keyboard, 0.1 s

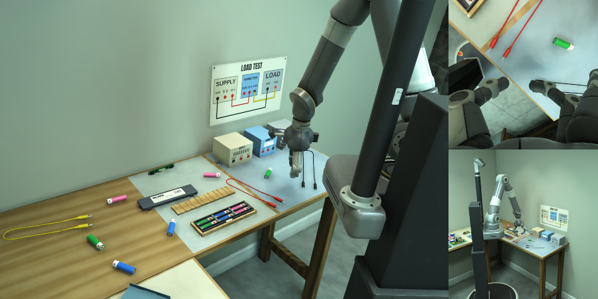R 282 633 1078, 1 99 10, 8 -10 99, 37, tips 0 -39 164, 30 125 157, 0 21 160, -30 125 157. Base. Camera 753, 3 47 88, 100 -6 0

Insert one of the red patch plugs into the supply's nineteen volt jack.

> a13 f9 s11 e5 x11 middle 0 -1 0
